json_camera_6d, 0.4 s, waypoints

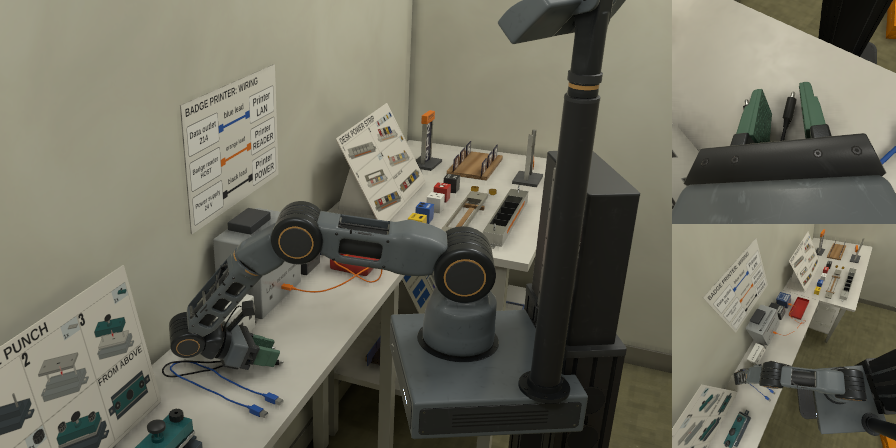R -144 276 1688, 85 26 45, 33 38 -86, 34. Base. Camera 978, 0 -91 -41
{"arm": {"position": [-0.144, 0.276, 1.688], "rotation": [0.399, -0.885, -0.241, 0.333, 0.385, -0.861], "gripper": 0.034}, "base": [0.000, 0.000, 0.000]}

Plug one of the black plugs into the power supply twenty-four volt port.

{"arm": {"position": [-0.144, 0.287, 1.693], "rotation": [0.400, -0.884, -0.241, 0.333, 0.385, -0.861], "gripper": 0.034}, "base": [0.000, 0.000, 0.001]}
